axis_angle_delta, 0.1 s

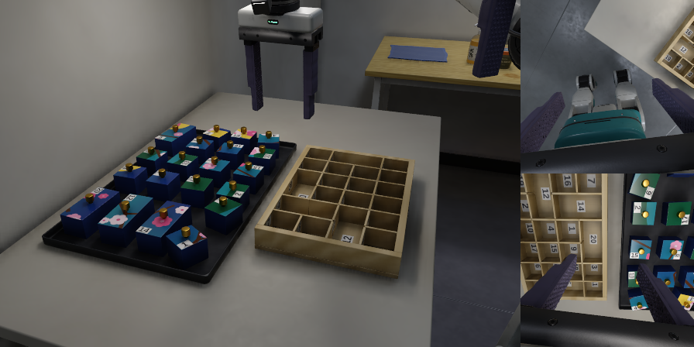R 338 -501 196, -7 -4 -100, 64 -77 -1, 88. L 301 -53 362, 0 0 -100, 0 -100 0, 128. Base. Camera 670 203 484, -33 -81 -48, -92 38 -1

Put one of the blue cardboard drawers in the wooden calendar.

right position: 2.2 -3.8 0.0; rotation: -0.12 0.05 0.99 17.6; gripper: 4.8
left position: 0.0 0.0 0.0; rotation: 0.34 0.94 -0.09 0.1
base: 0.0 0.0 0.0
